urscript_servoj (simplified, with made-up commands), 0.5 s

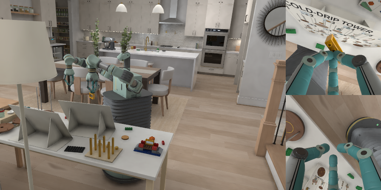R joints 118 47 -97 92 -116 129 29, 492 -286 279, 0 0 -100, -88 47 0, 18, tips 0 -17 146, 14 9 147, -15 8 147. L joints 125 42 -95 90 -116 137 2, 473 254 343, 0 0 -100, 100 6 0, 0, tips 0 7 147, 6 -4 147, -6 -4 147. Torso joints 206. Base. Camera 1080 1815 833, -54 -79 -29, -83 56 5
right: servoj([2.0602, 0.8158, -1.6911, 1.6085, -2.0297, 2.2460, 0.4980])
right: rq_move(223)
right: set_thumb([0.000, -0.017, 0.146])
right: set_index([0.014, 0.009, 0.147])
right: set_middle([-0.015, 0.008, 0.147])
left: servoj([2.1759, 0.7325, -1.6666, 1.5667, -2.0200, 2.3919, 0.0349])
left: rq_move(255)
left: set_thumb([0.000, 0.007, 0.147])
left: set_index([0.006, -0.004, 0.147])
left: set_middle([-0.006, -0.004, 0.147])
set_torso([0.206])
set_base([0.000, 0.000, 0.0000])

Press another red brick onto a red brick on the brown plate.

right: servoj([2.0588, 0.8134, -1.6908, 1.6052, -2.0298, 2.2447, 0.4982])
right: rq_move(222)
right: set_index([0.015, 0.009, 0.146])
right: set_middle([-0.014, 0.008, 0.146])
left: servoj([2.1749, 0.7315, -1.6694, 1.5622, -2.0208, 2.3915, 0.0307])
left: set_thumb([0.000, 0.000, 0.143])
left: set_index([-0.004, 0.002, 0.141])
left: set_middle([0.003, 0.002, 0.141])
set_base([0.003, 0.001, 0.0627])
